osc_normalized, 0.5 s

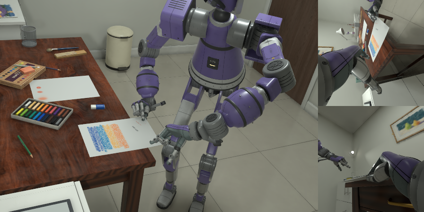R 327 -201 10, 87 46 -18, 40 -44 80, 0, tips 14 38 126, 17 50 125, 7 45 63, -10 43 56. L 617 -20 114, 56 -43 -71, 62 79 0, 72, tips 15 12 123, 16 -106 124, 6 -44 74, -10 -40 66. Camera 1600 241 941, -81 -24 -53, -36 92 13

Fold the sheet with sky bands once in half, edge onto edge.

[-0.102, 0.064, -0.002, -0.002, 0.001, 0.087, 0.99, 0.000, 0.000, 0.000, 0.000, 0.000, 0.000, 0.000, 0.000, 0.000, 0.000, 0.000, 0.000, 0.000, 0.000, 0.000, 0.000, 0.000, 0.000, -0.49, 0.000, 0.000, 0.000, 0.000, 0.000, 0.000, 0.000, 0.000, 0.000, 0.000, 0.000, 0.000]
